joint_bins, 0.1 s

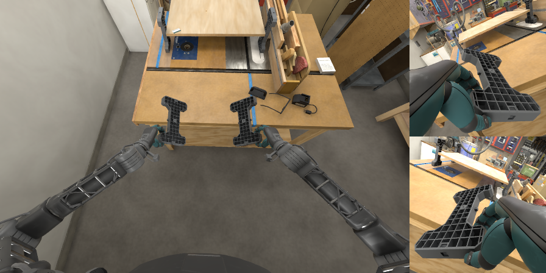R joints -4 57 -26 120 17 -41 58, 476 -252 1060, 19 24 -95, 98 0 20, 44, tips 17 17 124, 24 76 125, 6 77 125, -10 43 56. L joints 2 58 -37 124 4 -49 73, 463 222 1057, 22 -21 -95, -98 -7 -21, 44, tips 17 -17 124, 23 -76 125, 5 -77 125, -10 -43 56. Torso joints 591. Base. Camera 216 2 1729, 36 1 -93, 3 -100 0

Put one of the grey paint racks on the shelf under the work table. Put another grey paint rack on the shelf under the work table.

118 122 128 122 125 142 132 77 128 128 128 128 128 128 128 128 128 128 128 128 120 126 127 121 123 146 137 77 128 128 128 128 128 128 128 128 128 128 128 128 129 128 128 128
